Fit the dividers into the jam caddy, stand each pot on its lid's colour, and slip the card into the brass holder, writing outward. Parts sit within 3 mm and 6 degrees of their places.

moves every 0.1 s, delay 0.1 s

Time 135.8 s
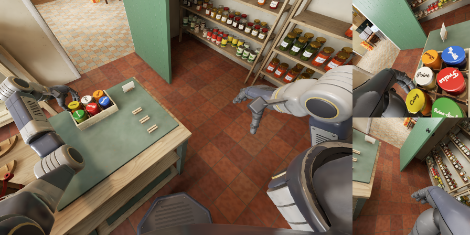C556 R548597319500600500482500598096t515488623i521606624m504606625r487607622l472604602e600605276 L370641366500600500491500400047t515486624i524423625m506425626r490460566l479461560e412610283

Lm500505498r500500497
L501498499i499508499m500507498r500500497l501500497
L501496499r500500497
L500495499r500500497l501499498
Lt501486498m500506499r500500497l500500498
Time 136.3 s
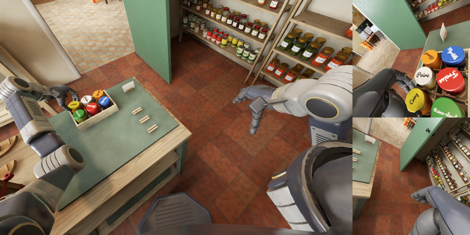C556 R549597319500600500482500598096t515488623i521606624m504606625r487607622l472604602e600605276 L370640366500600500491500400045t515484624i524423625m506425625r490460561l479461556e412611283

hold
Lr500499497l500500498
hold
hold
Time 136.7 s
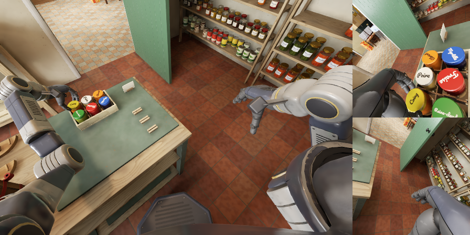C556 R549597319500600500482500598096t515488623i521606624m504606625r487607622l472604602e600605276 L370640366500600500491500400045t515484624i524424626m506425625r491460558l479460553e412610284

L501499498r499499499l500499499
L502500497
L501502497
L501502498r500499499l500499499
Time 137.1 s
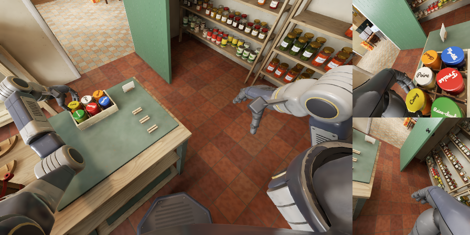C556 R549597319500600500482500598096t515488623i521606624m504606625r487607622l472604602e600605276 L371640365500600500491500400045t515484624i524424626m506425625r490459557l479459552e412611283

hold
hold
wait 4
Lt500493499i500504499m500503499
Lt500499500i500500501m500501500
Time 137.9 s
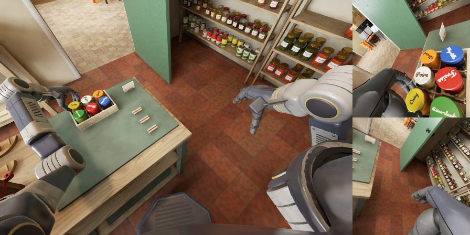C556 R549597319500600500482500598096t515488623i521606624m504606625r487607622l472604602e600605276 L371641365500600500491500400046t515485624i524423625m506425625r490458556l478458551e412611283

Lt500501500i500498500m500498500
Lt500502500i500497500m500497500
Lt500503500i500496500m500496500
Lt500508500i500492500m500491500r500501502l500501501
Lt500506500r500503503l501503503
Lt500503500r500501506l501502505
Lr500501504
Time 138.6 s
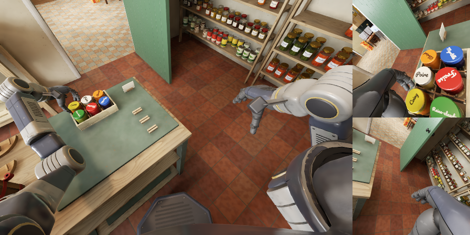C556 R548597319500600500482500598096t515488623i521606624m504606625r487607622l472604602e600605276 L371641365500600500491500400063t515493624i524414626m506415625r490460558l479461553e412611283

Lr500500503l500500502
Lr500500502l500500502
Lr500500502
L501497499r500500502
L501493499r500500502l500500502
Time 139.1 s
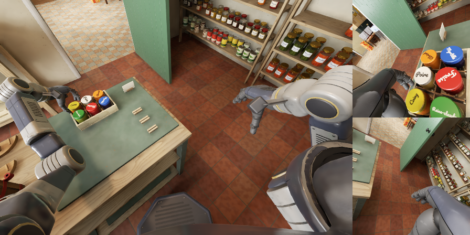C556 R548597319500600500482500598096t515488623i521606624m504606625r487607622l472604602e600605276 L371641365500600500491500400063t515492624i524414626m506414625r490460563l478461557e412611283

L500488499r500500502
L500483499
L501481500r500500501
L502483501
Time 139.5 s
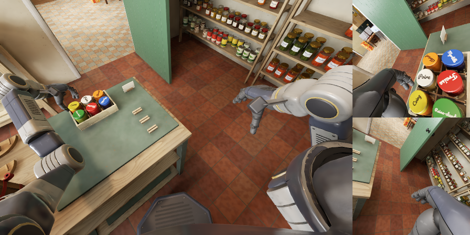C556 R548597319500600500482500598096t515488623i521606624m504606625r487607622l472604602e600605276 L371636365500600500491500400063t515492624i524414626m506414625r490460565l478461559e411610284

L508485506
L519485514
L529488522
L536494527
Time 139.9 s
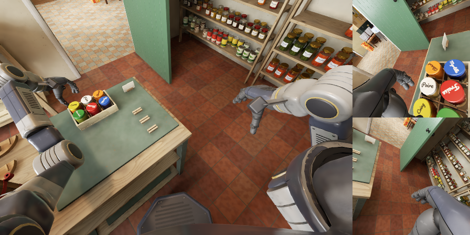C556 R548597319500600500482500598096t515488623i521606624m504606625r487607622l472604602e600605276 L375629369500600500491500400063t515492624i524414626m506414625r490460566l478461559e412608287

L537500528
L533504526
L525506520
L515508511
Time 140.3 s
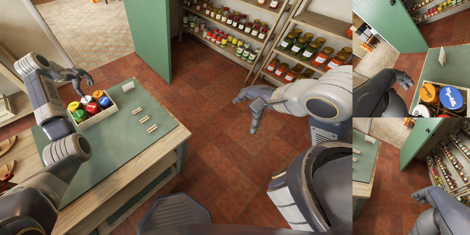C556 R548597319500600500482500598096t515488623i521606624m504606625r487607622l472604602e599605276 L392629382500600500491500400063t515492624i524414626m506414625r490460566l478461559e419605292

L507507504
L502504500
hold
hold
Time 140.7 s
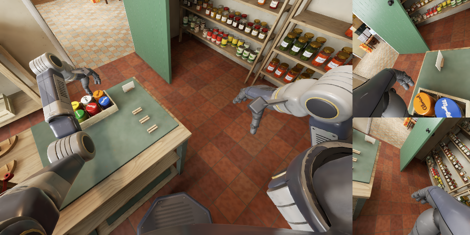C556 R548597319500600500482500598096t515488623i521606624m504606625r487607622l472604602e600605276 L394632384500600500491500400063t515492624i524414626m506414625r490460566l478461559e420605292

hold
hold
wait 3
L499504499
L499509499
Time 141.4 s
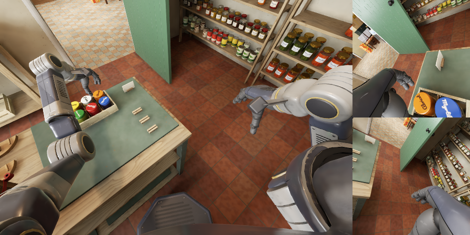C556 R548597319500600500482500598096t515488623i521606624m504606625r487607622l472604602e600605276 L394632384500600500491500400063t515492624i524414626m506414625r490460566l478461559e420605292

L500514499
L500517499
L500515499
L500511498
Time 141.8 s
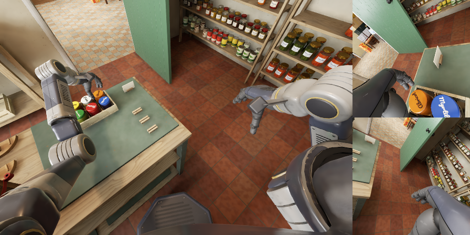C556 R548597319500600500482500598096t515488623i521606624m504606625r487607622l472604602e600605276 L394639384500600500491500400063t515492624i524414626m506414625r490460566l478461559e420607291

L500505499
L500501499
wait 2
Lt500495500i500504500m500505500
hold
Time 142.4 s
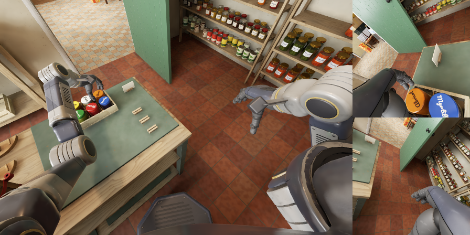C556 R548597319500600500482500598096t515488623i521606624m504606625r487607622l472604602e600605276 L394641384500600500491500400063t515492624i524414626m506414625r490460566l478461559e420608291

Lt500495500m500505500
Lt500496500i500505500m500505500
Lt500496500m500505500
Lt500496500i500505500m500505500
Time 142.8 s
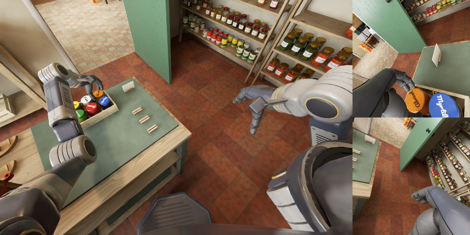C556 R548597319500600500482500598096t515488623i521606624m504606625r487607622l472604602e600605276 L394641384500600500491500400051t515486624i524420626m506421625r490460566l478461559e420608291

Lt500501500i500505500m500505500
Li500506500m500501500
Lt501495499i500502499m500502499
Lt501488499i499502499m500504499r500499498l501500498
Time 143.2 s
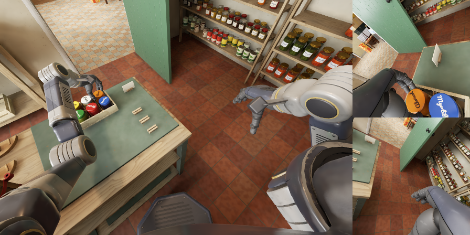C556 R548597319500600500482500598096t515488623i521606624m504606625r487607622l472604602e600605276 L394641384500600500491500400047t515487624i524424626m506425625r490460566l478461559e420608291

Lt501484498i499504499m500506498r500500497
Ll501499497
L500498499i499507499m500507498r500500497
L500496499r500500497l501500498
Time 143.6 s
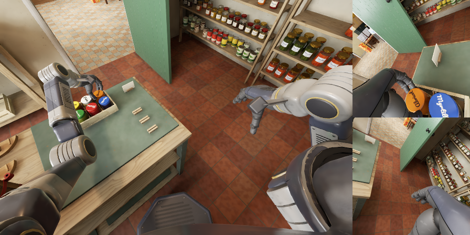C556 R548597319500600500482500598096t515488623i521606624m504606625r487607622l472604602e600605276 L394641384500600500491500400045t515484624i524423625m506425625r490460562l479460556e420608291

L500495499r500500497l500500498
hold
Li500507499r500500497l500500498
hold
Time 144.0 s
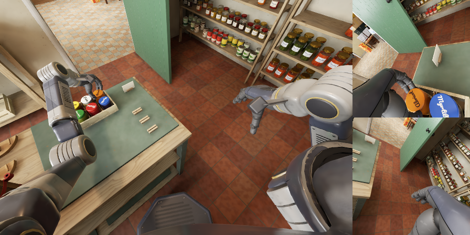C556 R549597319500600500482500598096t515488623i521606624m504606625r487607622l472604602e600605276 L394640384500600500491500400045t515484624i524423625m506425625r491460559l479460554e420607291

Lr500499498l500499498
L500498500
L501499501
L501500501r499499499l500499499
L501502501
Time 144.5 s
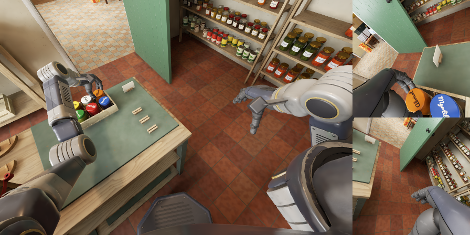C556 R548597319500600500482500598096t515488623i521606624m504606625r487607622l472604602e600605276 L394640385500600500491500400045t515484624i524423625m506425625r491459558l479459552e420607291

L500502500
Lr500499499
hold
hold
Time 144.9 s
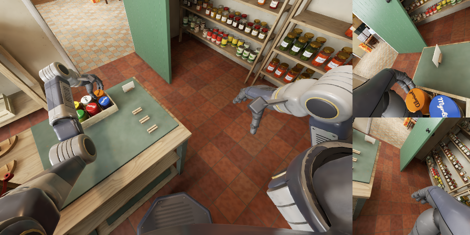C556 R548597319500600500482500598096t515488623i521606624m504606625r487607622l472604602e600605276 L394641385500600500491500400047t515486624i524423625m506424625r490458556l478458551e420607291

Lt500493499i499503499m500503499
Lt500501500i500501500m500501500
Lt500502500i500498500m500499500
Lt500503500i500497500m500497500
Lt500503500i500496500m500496500
Lt500507500i500493500m500491500r500501502l500501501
Lt500507500i500492500m500490500r500503503l501503503
Lr500501506l501502505
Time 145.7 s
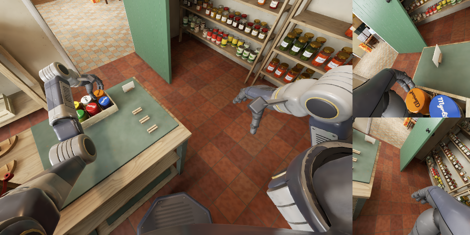C556 R548597319500600500482500598096t515488623i521606624m504606625r487607622l472604602e600605276 L394641385500600500491500400059t515491624i524416625m506417625r490459557l478459552e420607291

Lr500501504
Lr500501503
Lr500500502l500500502
Lr500500502
L500496499r500500502l500500502
